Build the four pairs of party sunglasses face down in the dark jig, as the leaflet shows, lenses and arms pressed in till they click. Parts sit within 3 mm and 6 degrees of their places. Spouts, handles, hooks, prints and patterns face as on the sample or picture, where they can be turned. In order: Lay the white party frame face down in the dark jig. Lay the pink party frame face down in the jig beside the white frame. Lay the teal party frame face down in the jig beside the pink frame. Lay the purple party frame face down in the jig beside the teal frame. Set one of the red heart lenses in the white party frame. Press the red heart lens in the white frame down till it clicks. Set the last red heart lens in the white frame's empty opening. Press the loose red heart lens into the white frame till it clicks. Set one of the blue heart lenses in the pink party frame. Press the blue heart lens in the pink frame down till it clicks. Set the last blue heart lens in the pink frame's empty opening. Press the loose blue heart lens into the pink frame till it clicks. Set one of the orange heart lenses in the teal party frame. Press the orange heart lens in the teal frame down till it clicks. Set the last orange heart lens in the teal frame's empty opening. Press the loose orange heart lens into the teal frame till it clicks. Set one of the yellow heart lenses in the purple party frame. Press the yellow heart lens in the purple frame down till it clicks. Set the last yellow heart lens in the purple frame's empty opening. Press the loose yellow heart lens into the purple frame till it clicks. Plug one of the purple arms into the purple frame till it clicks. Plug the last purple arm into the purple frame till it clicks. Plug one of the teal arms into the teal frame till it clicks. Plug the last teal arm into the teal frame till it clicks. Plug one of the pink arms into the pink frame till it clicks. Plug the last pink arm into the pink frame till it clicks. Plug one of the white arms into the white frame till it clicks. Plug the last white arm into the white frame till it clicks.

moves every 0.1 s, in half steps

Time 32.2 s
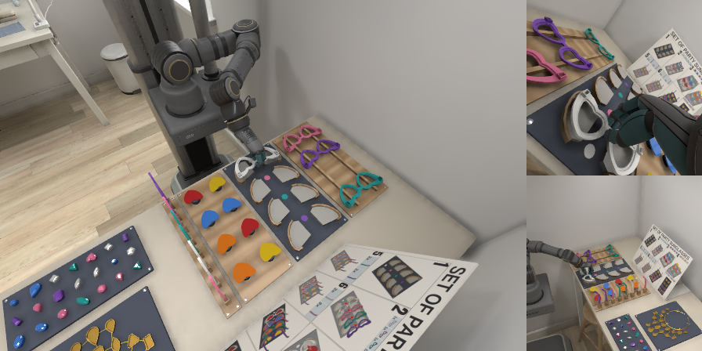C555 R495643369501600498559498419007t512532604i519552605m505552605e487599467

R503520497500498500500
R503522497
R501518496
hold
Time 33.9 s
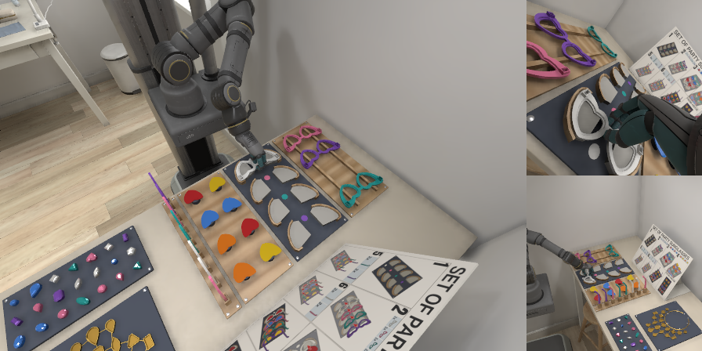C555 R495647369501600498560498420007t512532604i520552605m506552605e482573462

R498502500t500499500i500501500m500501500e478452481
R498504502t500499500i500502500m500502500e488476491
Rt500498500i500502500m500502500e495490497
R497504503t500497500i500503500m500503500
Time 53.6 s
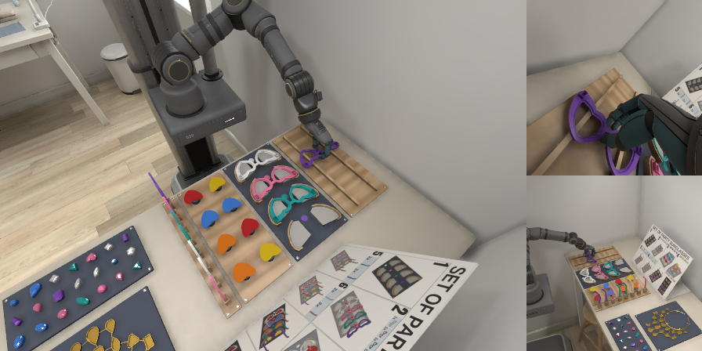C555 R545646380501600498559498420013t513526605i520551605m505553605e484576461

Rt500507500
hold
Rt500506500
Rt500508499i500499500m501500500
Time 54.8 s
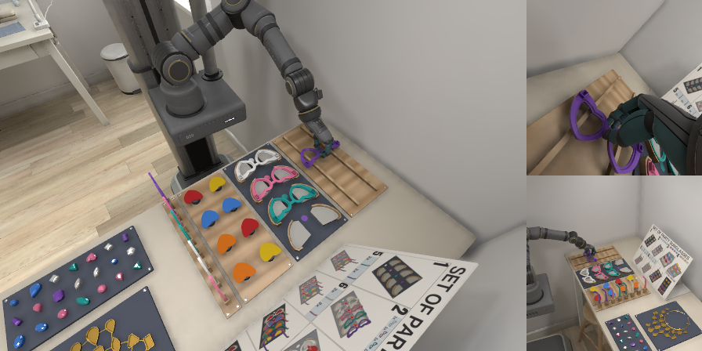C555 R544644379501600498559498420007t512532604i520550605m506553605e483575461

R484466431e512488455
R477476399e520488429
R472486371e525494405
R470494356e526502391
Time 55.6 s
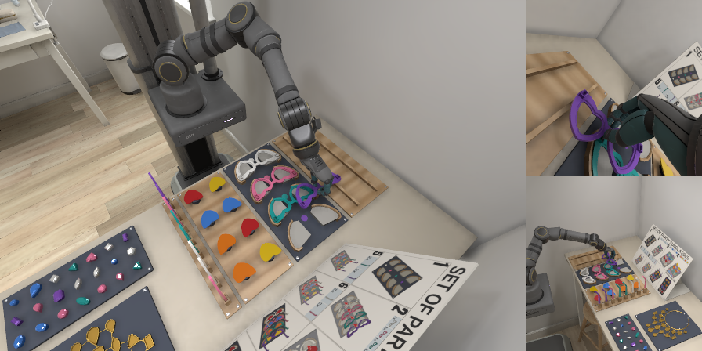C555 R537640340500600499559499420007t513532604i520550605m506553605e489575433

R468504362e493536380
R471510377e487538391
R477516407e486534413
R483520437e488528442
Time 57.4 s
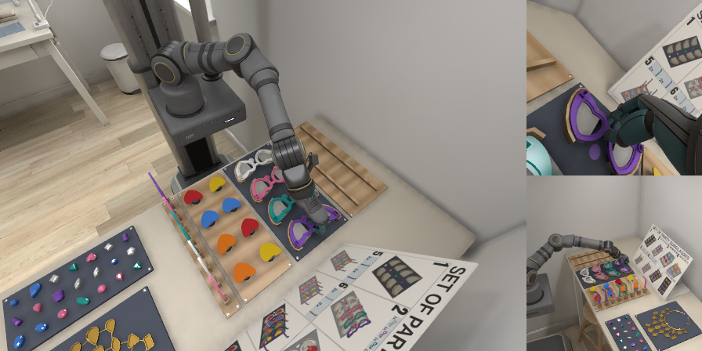C555 R532647318501600498556498417007t513532604i520550605m506553605e488585411

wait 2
R498502500t501508498i500496499m499496499
Rt500503499i500499499m500499499
R498504502t500499500i500501500m500501500
Rt500499500i500501500m500501500
R495504503t500498500i500502500m500502500
Rt500497500i500502500m500502500
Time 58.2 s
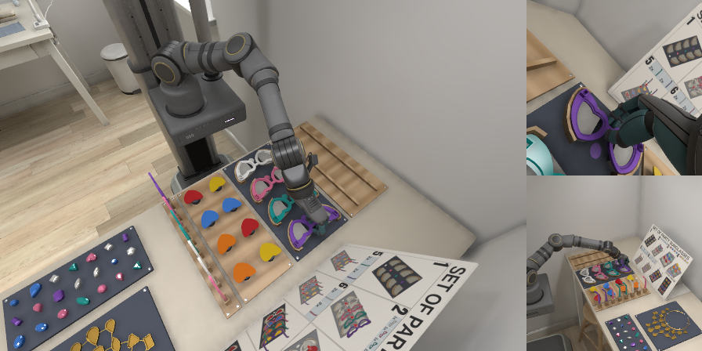C555 R532647319501600498556498417010t513532604i520553605m506556605e488585411

R495496503t500491500i500505500m500506500
R496484501t500485500i500508500m500508500
R498462502t500484500i500508500m499508500
R498448500t500490500i500503500m499503500
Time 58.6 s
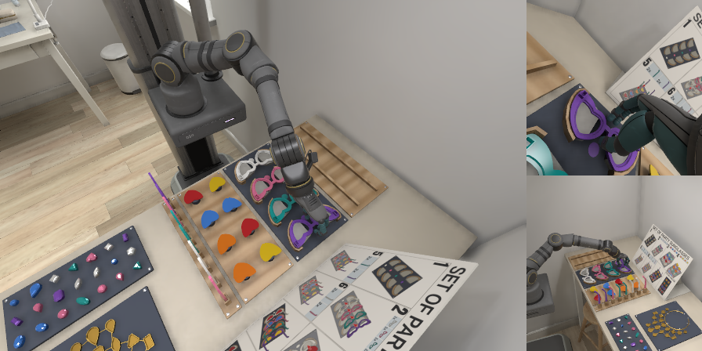C555 R532645319501600499556498417028t513520604i520560605m506563605e488584412

R498454500t500498500i500499500m500498500
Rt500502500m500495500
Rt500503500i500498500
hold
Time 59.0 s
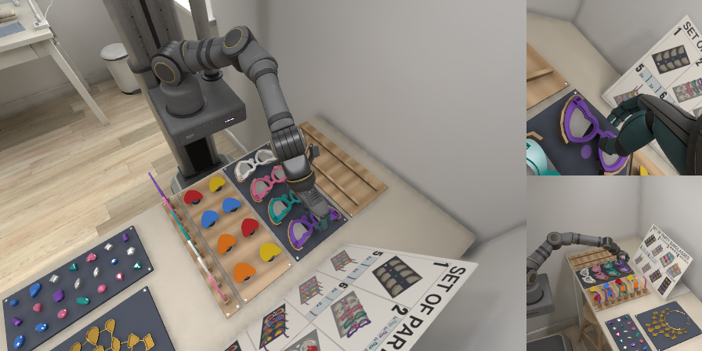C555 R532639319501600498556498417027t513519604i520559605m505559605e487581412

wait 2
Ri500502500m500499500
Rt500493502i499509502m499493497
Rt500482502i497520501m499480481
Rt500474500i495525499m500480468
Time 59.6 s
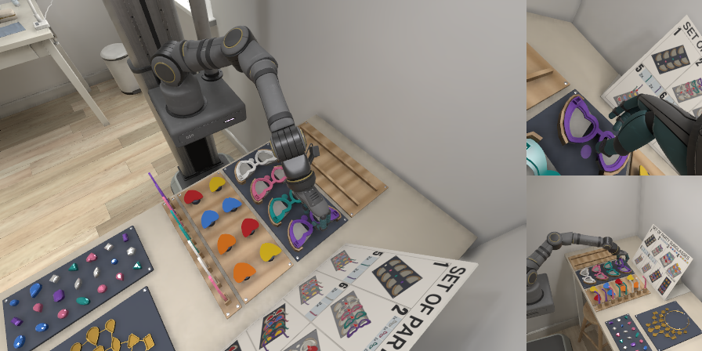C555 R532639319501600498556498417034t512513606i519568607m504551600e487581412

Rt500477498i495521497m501487466
Rt500485497i495512497m501497478
Ri497505498m500498490
Rm500499494
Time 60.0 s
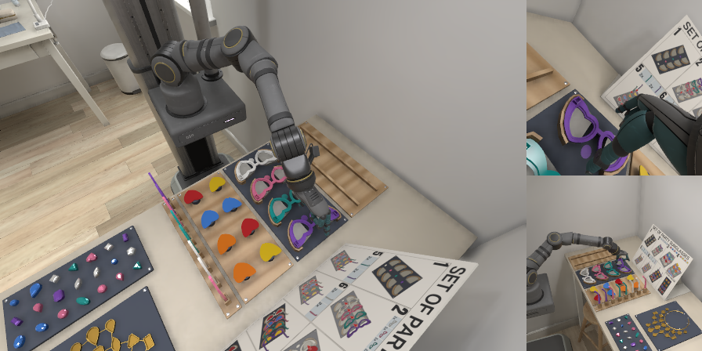C555 R532639319501600498556498417060t512490603i513588604m505537566e487581412

hold
R485500503t500506501i500495501
R461500510t500510499i500491496e500480518
R428500519t500512494i500488491e496462530
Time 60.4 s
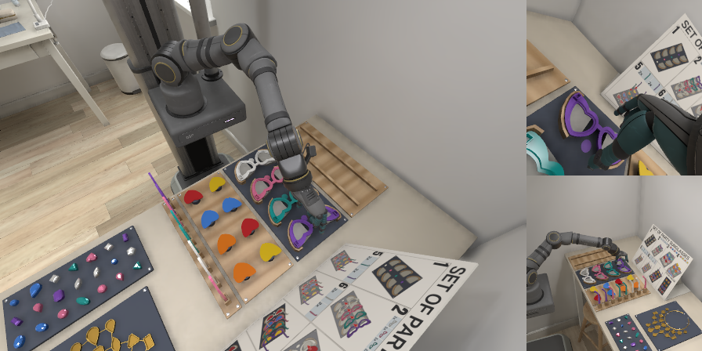C555 R529640320501600498556498417048t513497604i513579605m505537563e487580413

R398500529t500513488i500491489e488444538
R374502534502502500500t500511488i500491489e480434537
R365502538t500507495i500500499
R361504540t500503500i500497499m500500499
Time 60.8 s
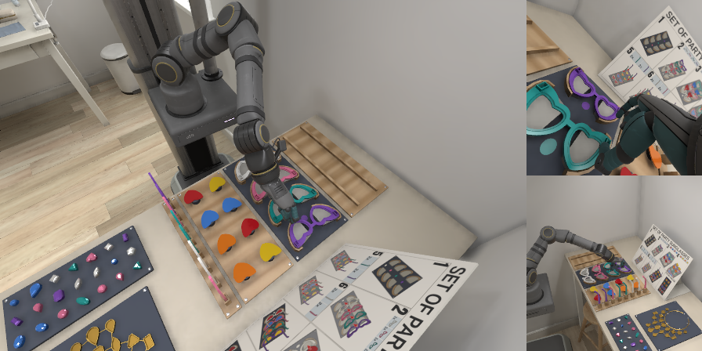C555 R510640325502600499555498417032t513510593i513571595m505537563e484571419

R361504540502502502500t500502498i500498498m500500499
R359504539i500497496m501500500e460444514
R361504540i500498497m500500501e459450510
R361504540t500499500i500501500e460456504
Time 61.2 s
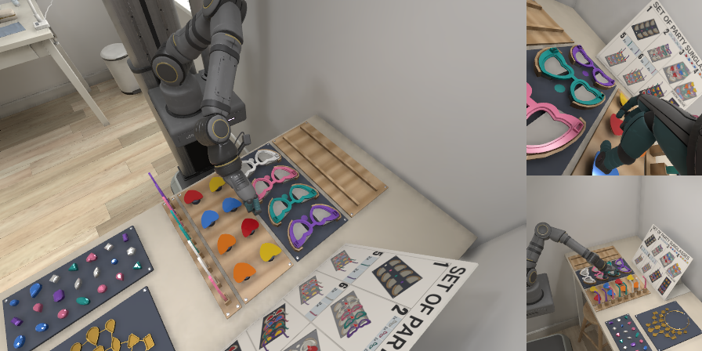C555 R490640330501600499555498416028t513511591i513567592m506537562e478561422

R361504540502502500500t500501499i500499499
R361502538i500499500
R361504538t500501499
R367506537502502502500
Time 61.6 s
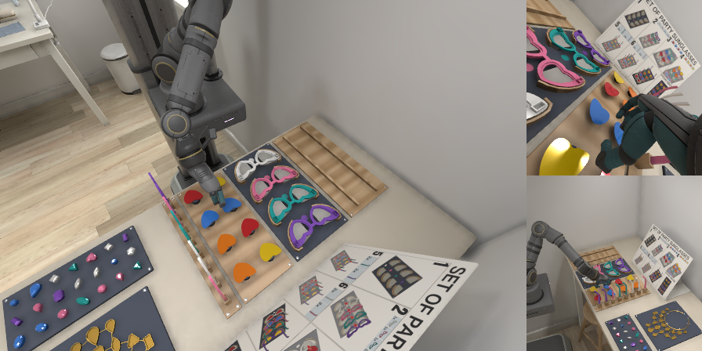C555 R465641337501600499554499416027t513512590i513567592m505537563e471554421

R380510534
R402516526e479494475
R431520518
R459520510
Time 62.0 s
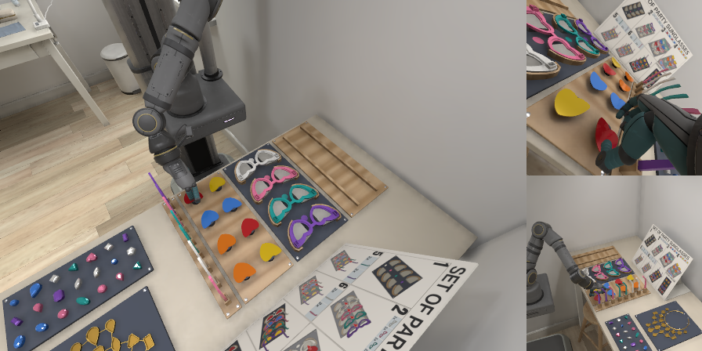C555 R450643341500600499553499415027t513512590i513566592m505537563e466552417

R478514506
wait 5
R500500498
R502500498
hold
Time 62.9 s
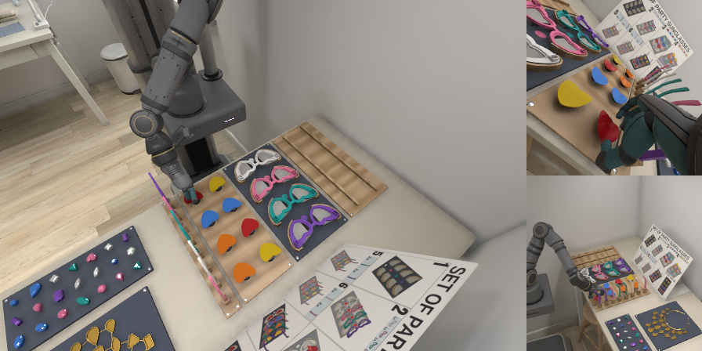C555 R449645341500600499553500415027t513512590i513566592m505537563e466552416

hold
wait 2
R498508498502500500500
R498516498
R498520498
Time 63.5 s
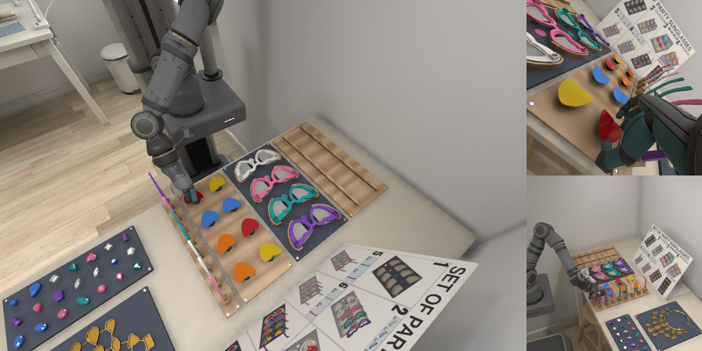C555 R449646341500600500553500415027t513512590i513566592m505537563e467553415

R500516498
R500510500
hold
hold
Rt500502500i500497500
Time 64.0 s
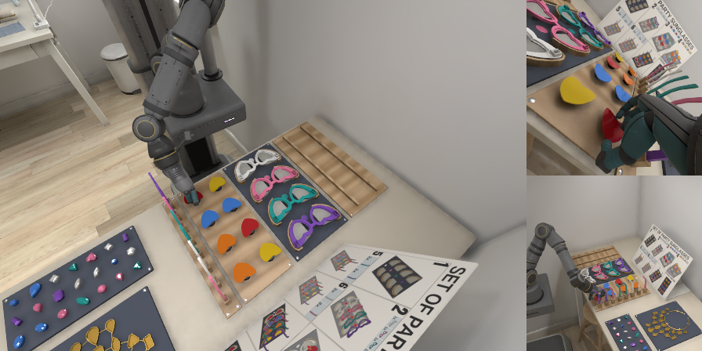C555 R449648341500600500553500415027t513512590i513567592m505537563e467554413

Rt501504500i501495500
hold
Rt501504500i501495500
Ri500495500
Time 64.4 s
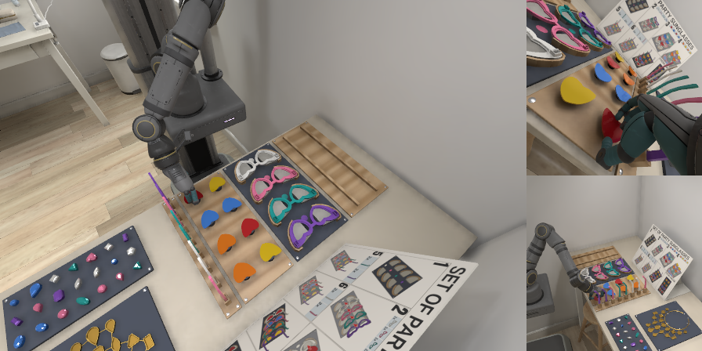C555 R449648341500600500553500415022t514515591i514562592m505537563e467554414

Rt499499500i500499500m500500499
Rt499501499i500496498m500500498
Rt500503499i501496498m500500497
hold
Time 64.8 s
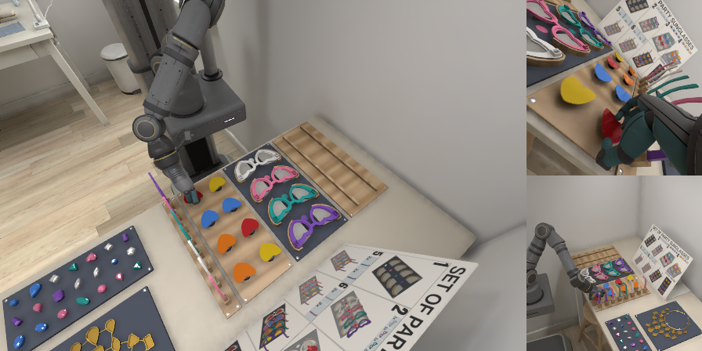C555 R449648341500600500553500415022t513515591i514561591m505537561e467554414

R498492498t501505499i501495499m500500497
R502484500t500505499
R511474506m500500497
R527468518500498500500
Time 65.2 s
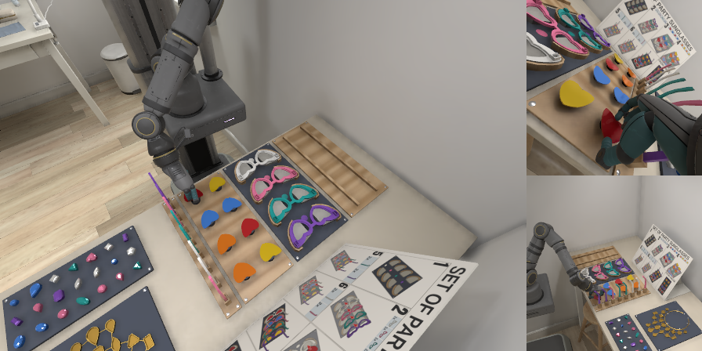C555 R450645342500600500553500415022t514515591i514562592m505537557e466553415

R556470537e499476571
R584480557500496500500m500500497e503478593
R605488572500494500500e505484608
R618496581e504492613
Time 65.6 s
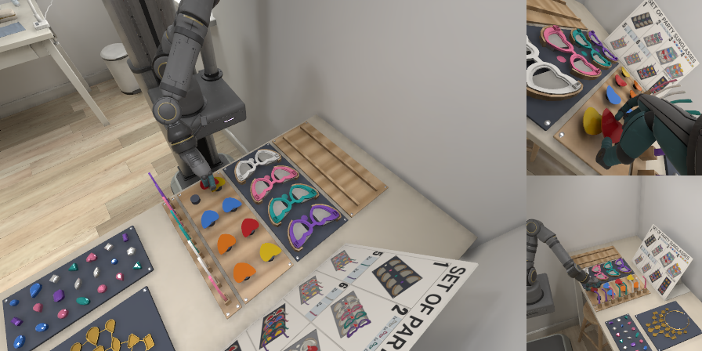C555 R463642350500600500555500417022t514515591i514562592m505537555e467549428

R621498583500494500500m500501498e502500613
R623500584e499506610
R623500586500494498500e494512605
R621500583500494498500
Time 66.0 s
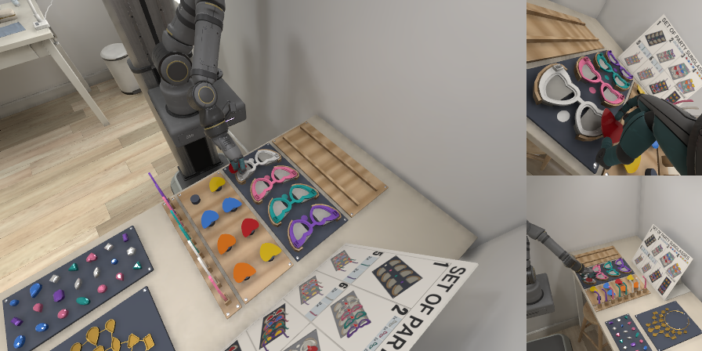C555 R482642364500600500557500418022t514515591i514562592m505538553e467550446

R614502580500494498500
R602506569
R578512554500496500500
R554516536
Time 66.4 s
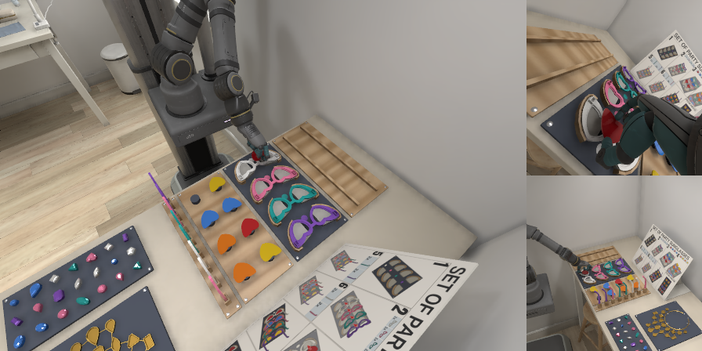C555 R497643375500600500559500419022t514515591i514562592m505538553e465552457

R529514518
hold
R504504501
hold
hold
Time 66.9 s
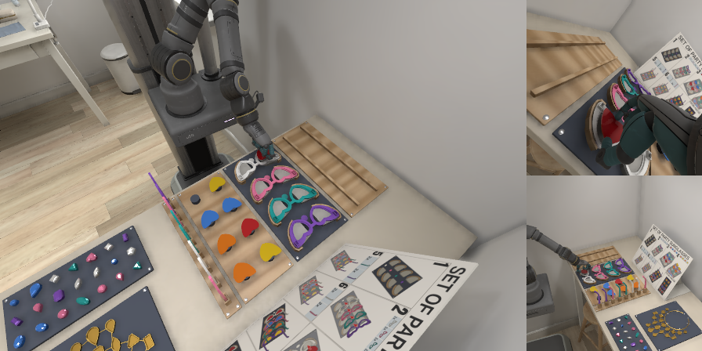C555 R500645377500600500560500420022t514515591i514562592m505538553e466553458

hold
R498508500500502498500t500506498i501493498
R498514500500506498500
R498518500i501492498
R500516498t500505498i500494498
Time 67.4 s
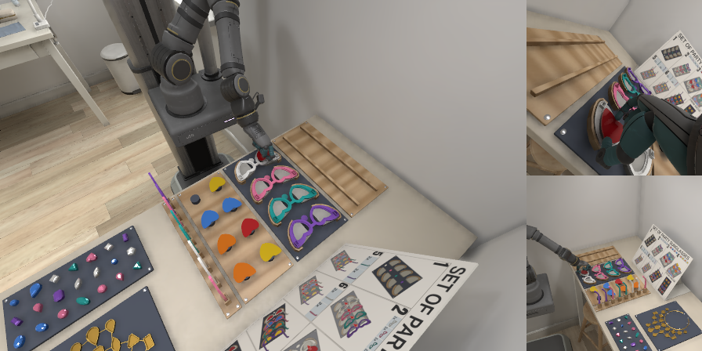C555 R500646377501600500558500418022t514515591i514562592m505538553e467554458

Rt500502500i500498500
Rt500499500i500501500
Rt500498500
Rt500497500i500503500
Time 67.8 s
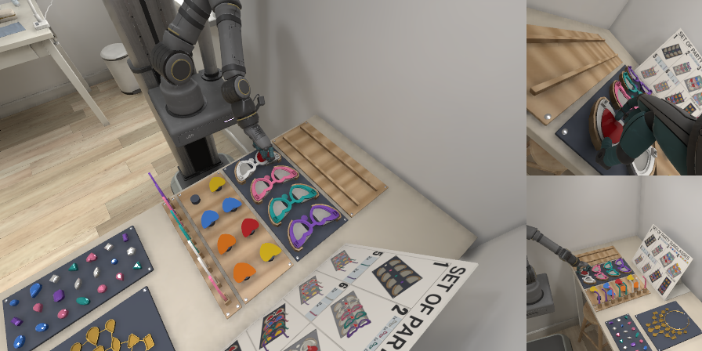C555 R500648377501600500557499418023t514515591i514562592m505538553e468555458

hold
Rt500498500i500503500
R498496498t499493502i499509501m500499503
R498492500502500500500t499496500i499506500m500499504
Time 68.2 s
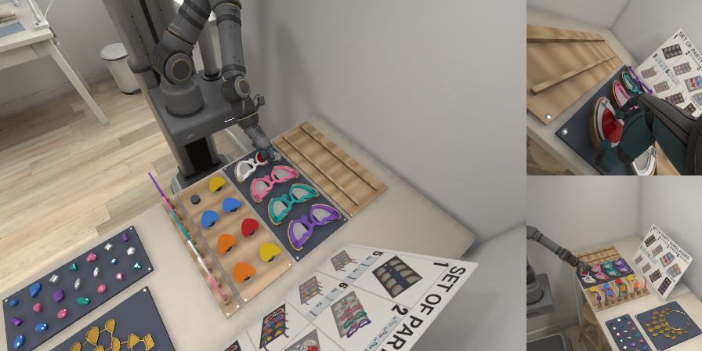C555 R500648377501600500557499418028t513511591i514565592m505538553e468555458

R494478507507498506500t499492503i499511503m500499506
R486464515514496509500t500492508i500512509m500500505
R475464529519496514500t500491510i500509510m500500505
R467472538521496515500i500504507
